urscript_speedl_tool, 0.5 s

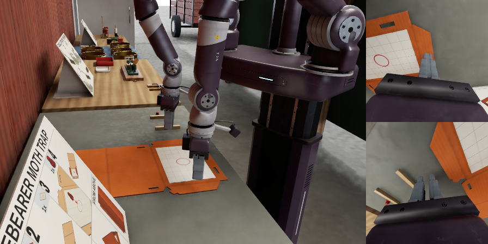R -36 453 1077, -4 100 4, -19 3 -98, 16. L 58 452 732, 0 100 0, -11 0 -99, 0. Base. Camera 498, 1 38 93, 100 -4 0

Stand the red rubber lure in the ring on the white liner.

speedl(in_tool([-0.059, -0.114, 0.005, 0.07, -0.09, 0.71]), a=5) # right
rq_move(176) # right
speedl(in_tool([0.010, 0.027, -0.004, 0.01, 0.00, 0.56]), a=5) # left
rq_move(254) # left
set_base([0.000, 0.000, 0.000])
